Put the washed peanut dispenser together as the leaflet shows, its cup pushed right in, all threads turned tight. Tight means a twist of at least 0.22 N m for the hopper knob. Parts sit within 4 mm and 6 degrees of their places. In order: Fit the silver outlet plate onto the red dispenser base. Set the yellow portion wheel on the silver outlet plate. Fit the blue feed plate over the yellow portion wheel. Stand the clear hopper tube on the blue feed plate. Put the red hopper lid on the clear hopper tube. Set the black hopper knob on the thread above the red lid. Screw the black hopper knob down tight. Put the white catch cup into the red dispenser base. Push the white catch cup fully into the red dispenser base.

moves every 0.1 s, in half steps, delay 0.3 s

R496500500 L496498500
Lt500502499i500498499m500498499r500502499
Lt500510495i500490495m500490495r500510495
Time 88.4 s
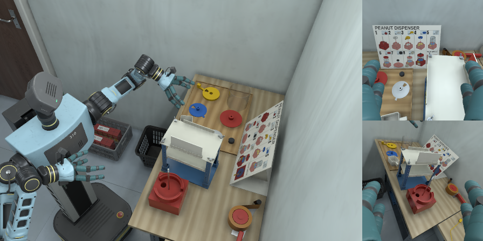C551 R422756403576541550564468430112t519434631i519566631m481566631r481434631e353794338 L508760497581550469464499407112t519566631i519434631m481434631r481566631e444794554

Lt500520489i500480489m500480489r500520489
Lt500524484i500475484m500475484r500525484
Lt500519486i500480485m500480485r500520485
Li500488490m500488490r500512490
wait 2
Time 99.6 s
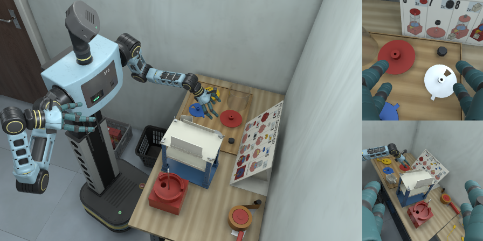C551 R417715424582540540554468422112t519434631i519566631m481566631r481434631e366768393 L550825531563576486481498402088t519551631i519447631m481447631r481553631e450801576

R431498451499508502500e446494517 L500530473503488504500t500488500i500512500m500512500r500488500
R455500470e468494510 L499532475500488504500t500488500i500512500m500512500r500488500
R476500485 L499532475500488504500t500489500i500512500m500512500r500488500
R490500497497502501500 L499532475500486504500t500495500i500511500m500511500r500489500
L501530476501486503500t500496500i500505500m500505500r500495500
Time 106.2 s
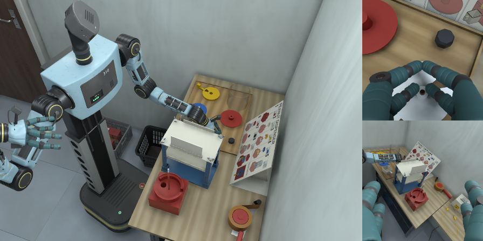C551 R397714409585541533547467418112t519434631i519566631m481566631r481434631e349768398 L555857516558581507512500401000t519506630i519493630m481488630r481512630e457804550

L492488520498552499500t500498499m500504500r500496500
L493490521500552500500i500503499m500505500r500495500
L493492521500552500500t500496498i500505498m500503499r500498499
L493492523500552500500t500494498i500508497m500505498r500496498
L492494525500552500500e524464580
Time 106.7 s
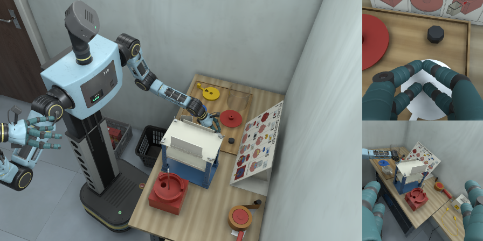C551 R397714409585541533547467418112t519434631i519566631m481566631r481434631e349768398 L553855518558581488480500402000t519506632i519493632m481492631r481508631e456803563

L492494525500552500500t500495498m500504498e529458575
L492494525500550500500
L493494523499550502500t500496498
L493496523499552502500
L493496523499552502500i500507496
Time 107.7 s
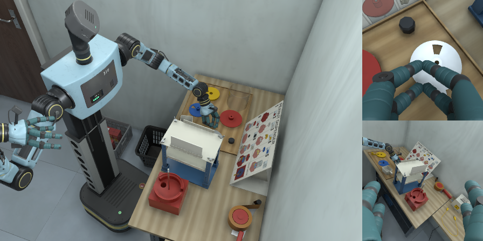C551 R397714409585541533547467418112t519434631i519566631m481566631r481434631e349768398 L550853526535581453419501441000t519506631i519493632m481494631r481507631e467788589

L492500520500552500500
L492500520500552500500t500497498i500505497
L492502520500552500500
L493504519500552500500
L494508517500550500500i500505498
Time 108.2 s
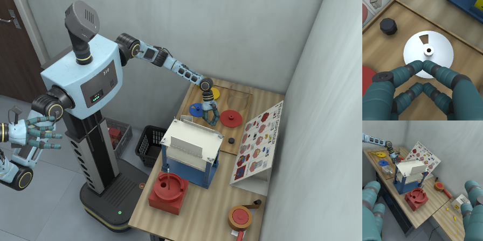C551 R397714409585541533547467418112t519434631i519566631m481566631r481434631e349768398 L548853530516581444403501475000t519506631i519494631m481494631r481507631e472785590

L496514512500540500500t500498499
L496518507502528501500
L498522504502516501500i500504498
L499520502m500503498
L497514501t500503500i500498499m500498499r500502499
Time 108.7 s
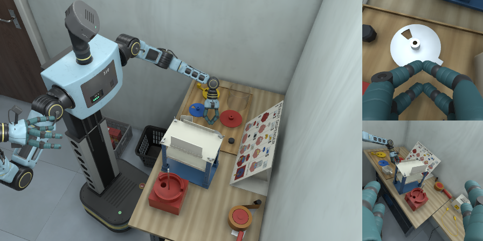C551 R397714409585541533547467418112t519434631i519566631m481566631r481434631e349768398 L547855534496581441400501508000t519506631i519494631m481494631r481507631e479784584

Lt500513500i500487500m500489500r500510500
Lt500519501i500481501m500483501r500516501
Li500483501r500515501
hold
Lt500502500i500496500
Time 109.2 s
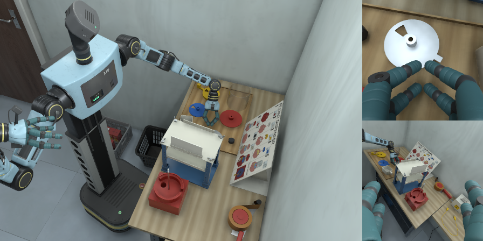C551 R397714409585541533547467418112t519434631i519566631m481566631r481434631e349768398 L547858534493581442401500513009t519513631i519488631m481489630r481511630e482784580

Li500499500
hold
Li500501500
Lt500499500
hold
Lt500499500i500501500
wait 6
L499476506
L500454509
L501432503
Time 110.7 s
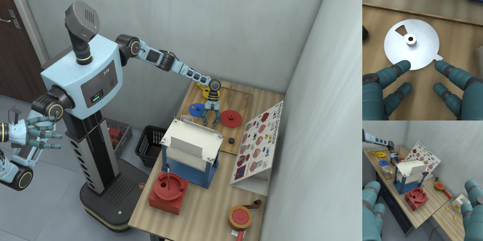C551 R397714409585541533547467418112t519434631i519566631m481566631r481434631e349768398 L547858534493581442401500513032t519524631i519476631m481477631r481524631e482784580

L504424484497502501500
L510442446496502500500
L514466412493504501500
L515494402
L511508413495502502500
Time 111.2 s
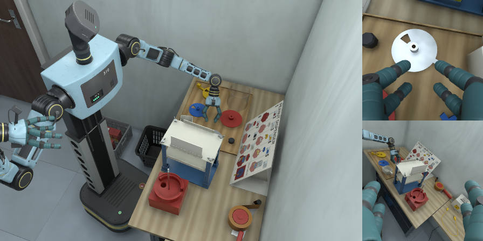C551 R397714409585541533547467418112t519434631i519566631m481566631r481434631e349768398 L548848533493581442401500513032t519524631i519476631m481477631r481524631e481782585

L506512445
hold
L499502493
hold
hold
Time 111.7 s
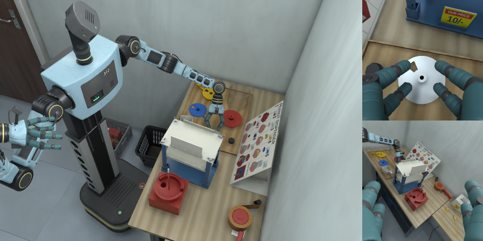C551 R397714409585541533547468418112t519434631i519566631m481566631r481434631e349768398 L550847516491579439401500515032t519524631i519476631m481476631r481524631e485784576

hold
L499522493
L497544487
L496560482
L495560484
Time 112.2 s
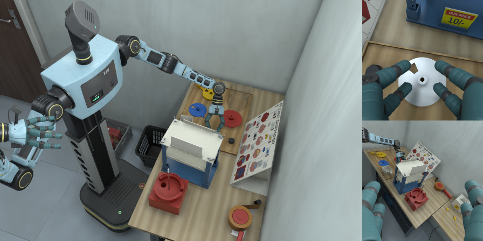C551 R397714409585541533547467418112t519434631i519566631m481566631r481434631e349768398 L550848516491579439401500515032t519524631i519476631m481476631r481524631e486784575

L496550487
L496538491501502498500
L497522496
L498510499
hold
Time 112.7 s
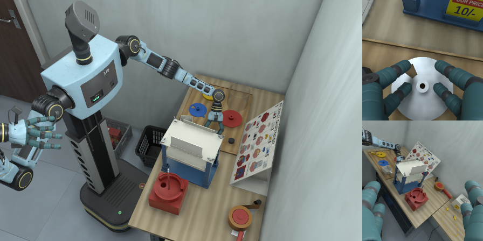C551 R397714409585541533547467418112t519434631i519566631m481566631r481434631e349768398 L550859513491579439401500515032t519524631i519476631m481476631r481524631e487786567

Lt500494500i500506500m500506500r500495500
hold
Lt500494500i500506500m500506500r500495500
Lt500494500i500506500m500506500r500495500
Lt500494500i500506500m500506500r500495500
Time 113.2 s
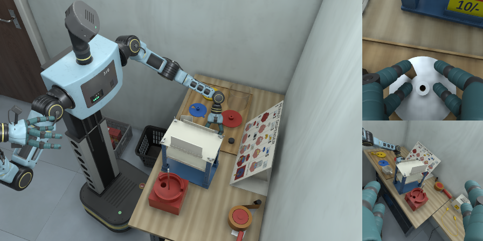C551 R397714409585541533547467418112t519434631i519566631m481566631r481434631e349768398 L550861512491579439401500516027t519521631i519478631m481479631r481522631e487786565

Lt500494500i500506500m500506500r500495500
Lt500494500i500506500m500501500r500497500
Lt500494500i500506500r500500499
Lt500494500i500506500
Lt500495500i500506500m500501499
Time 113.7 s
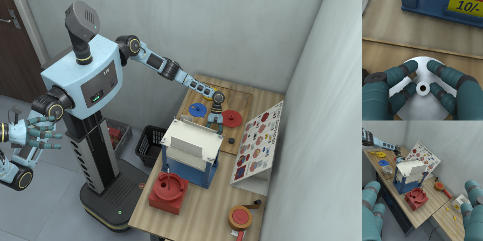C551 R397714409585541533547467418112t519434631i519566631m481566631r481434631e349768398 L550861512491579439401500516009t519512631i519487631m481485632r481517632e487786565

Lt500498499i500503499m500505498r500496499
Lt500496497i500507496m500511496r500491497
Li500506496m500510497r500491498
L499486502t500498499i500503498m500507498r500494499
L499474502
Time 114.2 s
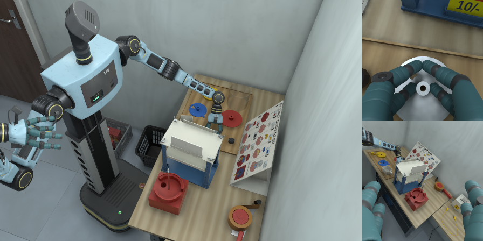C551 R397714409585541533547467418112t519434631i519566631m481566631r481434631e349768398 L550861512491579439401500516000t519506631i519493632m481485631r481517631e487786565

L499474502r500494498
Lt500498499
hold
hold
hold
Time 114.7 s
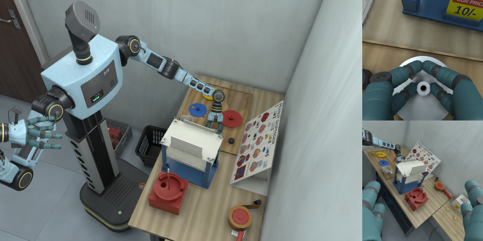C551 R397714409585541533547467418112t519434631i519566631m481566631r481434631e349768398 L550858512491579440401500516000t519506631i519493631m481486631r481517631e487786567

L498494504500484500500
L496488507500468500500
L495486511500456500500
L493488514500452500500
L492490516498450499500e458504559
L494492517498450499500e461502554
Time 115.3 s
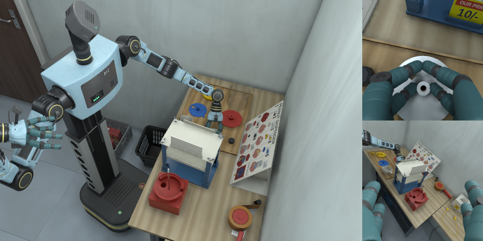C551 R397714409585541533547467418112t519434631i519566631m481566631r481434631e349768398 L550857512495579439400500508000t519506630i519493631m481486631r481517631e484787570

L494494515499450502500
L494494515499450502500
L494494515499450502500
L494494517500450500500
L494496517500450500500
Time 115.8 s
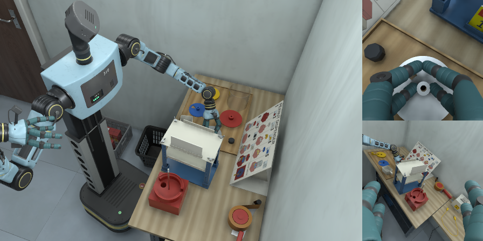C551 R397714409585541533547467418112t519434631i519566631m481566631r481434631e349768398 L549855516516579441404500473000t519506630i519493631m481486631r481517631e476788582

L494496517498450499500
L494496515498450499500
L494498515500450500500
L494498515500450500500
L496498516499450502500
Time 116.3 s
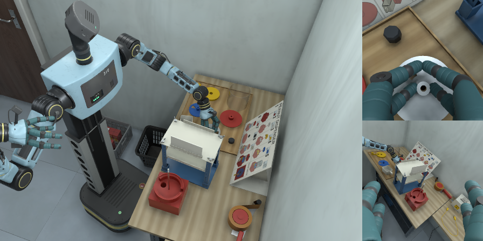C551 R397714409585541533547467418112t519434631i519566631m481566631r481434631e349768398 L549855519535580451419500441000t519506630i519493631m481486631r481517631e468789587

L495500518499450502500
L496500516500450500500
L496500516500450500500
L494500515500450500500
L494500515500450500500
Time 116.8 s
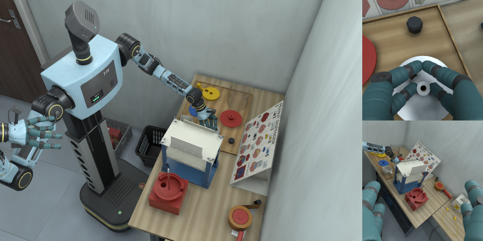C551 R397714409585541533547467418112t519434631i519566631m481566631r481434631e349768398 L548854522549580465444499417000t519506630i519493631m481486631r481517631e459795583

L494500515499450502500
L496502516501450503500
L496502516499450502500
L497502514500450500500e485514443
L497502514500450500500e491512444
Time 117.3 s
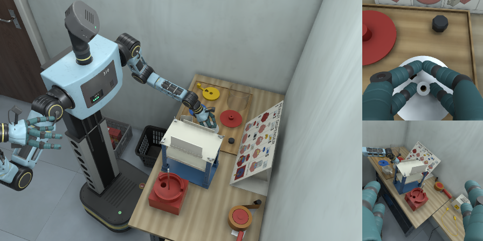C551 R397714409585541533547467418112t519434631i519566631m481566631r481434631e349768398 L548855526558580484476498403000t519506630i519493631m481486631r481517631e451802573

L497502514500450500500e495510444
L497504514499450502500e499508441
L497504514499450502500e502504443
L497506514499450502500e509502444
L498508513500450500500e512500446
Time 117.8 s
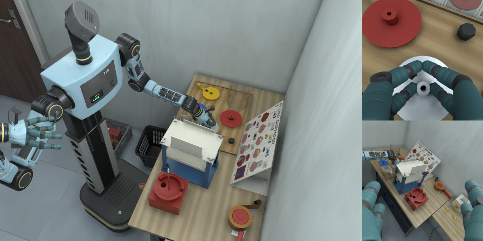C551 R397714409585541533547467418112t519434631i519566631m481566631r481434631e349768398 L548855529559580505512498401000t519506630i519493631m481486631r481517631e447805561

L497510510500452500500
L499514506500462500500
L498518504500474500500
L499520502
L499520502m500506498
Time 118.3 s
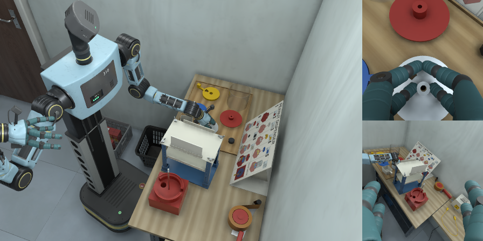C551 R397714409585541533547467418112t519434631i519566631m481566631r481434631e349768398 L547857532553581525546497411000t519506630i519493631m481486631r481517631e449805550

L499514502t500503500i500499500m500502499r500497499
Lt500511500i500490500m500496499r500502499
Lt500516501i500484501m500491500r500506500
Lt500514501m500490500r500506500
Lm500490500r500505500
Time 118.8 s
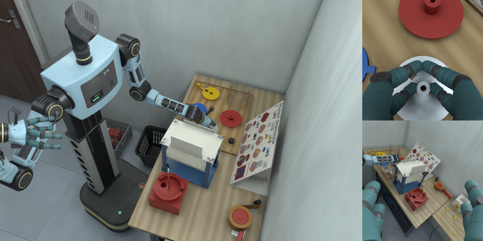C551 R397714409585541533547467418112t519434631i519566631m481566631r481434631e349768398 L547861533550581531556497417000t519507630i519493631m481486631r481517631e451805546

Li500496500m500492501
hold
Lm500495501
Lm500495501
hold
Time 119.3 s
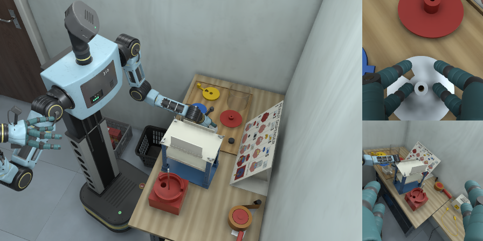C551 R397714409585541533547467418112t519434631i519566631m481566631r481434631e349768398 L547861532550581531556497417029t519523631i519477632m481478630r481523631e451805546

hold
L496478500
L490456497m500497501
L487440495498506504500m500501500
L485440494498512508500m500503500
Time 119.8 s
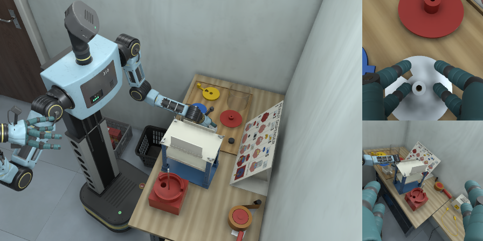C551 R397714409585541533547467418112t519434631i519566631m481566631r481434631e349768398 L547861532550581531556498417030t519523631i519477631m481475631r481524631e451805546

L489456499500522513500e499502520
L495474502498532517500e508500529
L500488504496540521500e513500536
L500494504496544521500m500501500e515498537
L499494506496546521500
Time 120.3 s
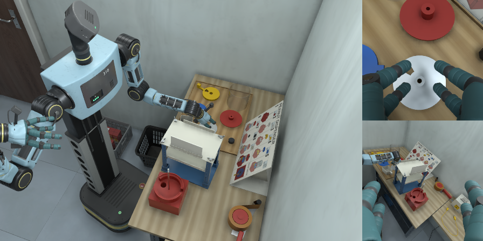C551 R397714409585541533547467418112t519434631i519566631m481566631r481434631e349768398 L545851531549583528551499414030t519523631i519477631m481475631r481524631e448805547

L499494506495548518500
L499494506494548517500
L502496505492548516500
L502496505491548513500
L502496505490548511500
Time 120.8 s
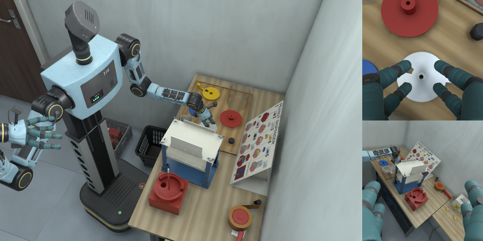C551 R397714409585541533547467418112t519434631i519566631m481566631r481434631e349768398 L545850531543590512522502403030t519523631i519477631m481476631r481524631e451805555

L499496506489548508500
L499496506489548508500
L501494507488548505500
L501494507488548505500
L501496507487548503500
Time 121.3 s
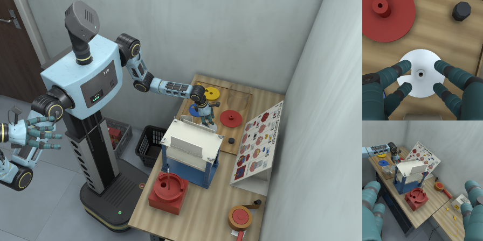C551 R397714409585541533547467418112t519434631i519566631m481566631r481434631e349768398 L545849531535593493488497401030t519523631i519477631m481476631r481524631e454804562

L501496507487548500500
L501496507486548497500
L500496504484548496500
L499496506482548495500
L501496507483546494500
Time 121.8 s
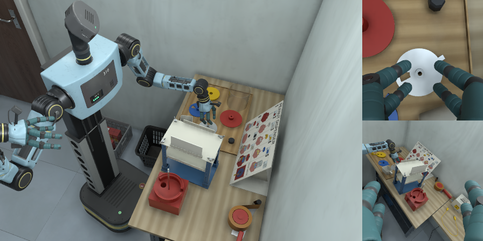C551 R397714409585541533547467418112t519434631i519566631m481566631r481434631e349768398 L545848532526593475455489411030t519523631i519477631m481476631r481524631e458801569

L501498507482546491500
L501498507482546491500
L499496506481546488500
L501496507480544485500
L500496504479542485500
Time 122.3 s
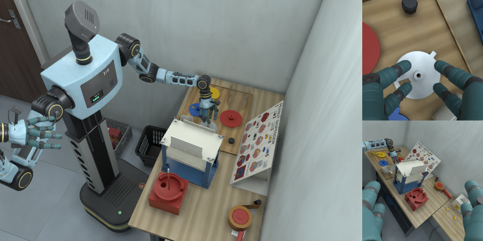C551 R397714409585541533547467418112t519434631i519566631m481566631r481434631e349768398 L545848532518588457428482433030t519523631i519477631m481476631r481524631e461799574

L502496505477542484500
L502496505478542482500
L501498507477540479500
L499500506477540479500
L499500506475538478500
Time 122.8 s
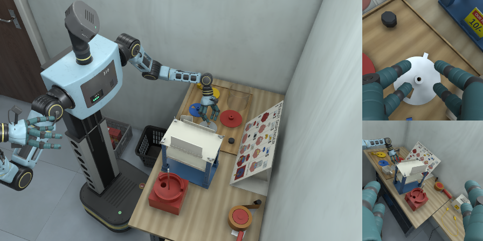C551 R397714409585541533547467418112t519434631i519566631m481566631r481434631e349768398 L545847533510580440409483462030t519523631i519477631m481476631r481524631e464797576

L500502504476536476500
L501502503476534476500
L499502502482524482500
hold
hold
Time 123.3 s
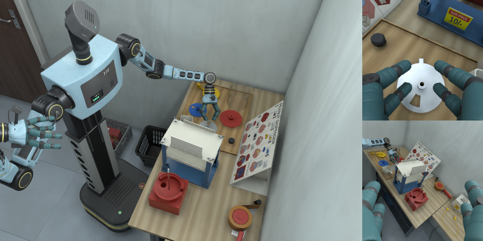C551 R397714409585541533547467418112t519434631i519566631m481566631r481434631e349768398 L545847533502567426401493491030t519523631i519477631m481476631r481524631e469795576

hold
hold
hold
L494522499
L491546495500498500500
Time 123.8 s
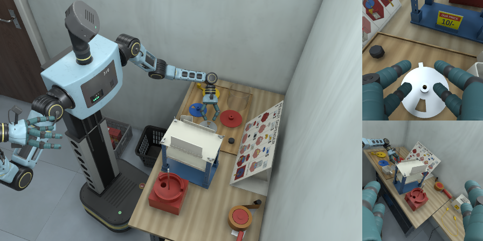C551 R397714409585541533547467418112t519434631i519566631m481566631r481434631e349768398 L545847533499561421400501502030t519523631i519477631m481476631r481524631e472794575

L489560490500496500500
L491562486
L496550487502496501500
L497538489
hold
L499510497
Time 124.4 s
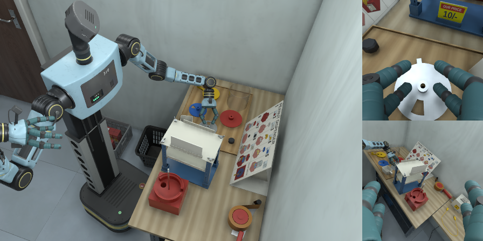C551 R397714409585541533547467418112t519434631i519566631m481566631r481434631e349768398 L544855532500561421400500501030t519523631i519477631m481476631r481524631e473794572

hold
Lt500494500i500506500m500506500r500495500
hold
Lt500494500i500506500
Lt500494500i500506500m500506500r500495500
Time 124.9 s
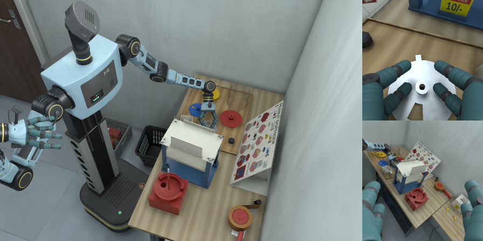C551 R397714409585541533547467418112t519434631i519566631m481566631r481434631e349768398 L544860530500562421400500499030t519523631i519477631m481476631r481524631e474794570

Lt500494500i500506500m500506500r500495500
Lt500494500i500506500m500506500r500495500
Lt500494500i500506500m500500499r500501500
Lt500494500i500506500r500501500
L497500501t500494500i500506500
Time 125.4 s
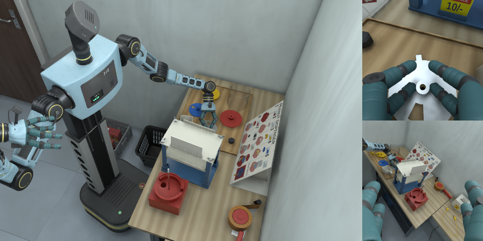C551 R397714409585541533547467418112t519434631i519566631m481566631r481434631e349768398 L544860530500562421400500499013t519514632i519485631m481484632r481517631e474794570

Lt500495500i500506500r500499500
Lt500497498i500504497m500506498r500494498
Lt500495496i500509495m500512496r500489496
L499496502t500498498i500504497m500506499r500494498
L499486502m500505499
